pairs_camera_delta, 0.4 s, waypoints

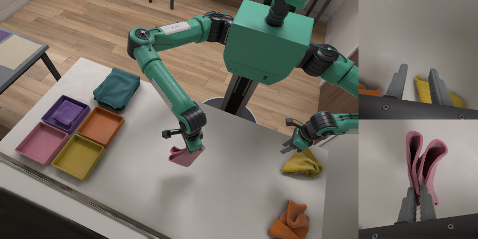R 40 118 879, -2 56 83, -35 -78 51, 7. L 469 125 952, -28 53 80, 51 -62 59, 34. Base. Camera 1049, 4 -50 -86

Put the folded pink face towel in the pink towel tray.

R: position x=+1 y=+0 z=+0 rotation rx=+0.1 ry=-0.1 rz=-0.1 grip=-2 | L: position x=+1 y=+0 z=+0 | base forward=+2 left=-25 turn_left=+0.0
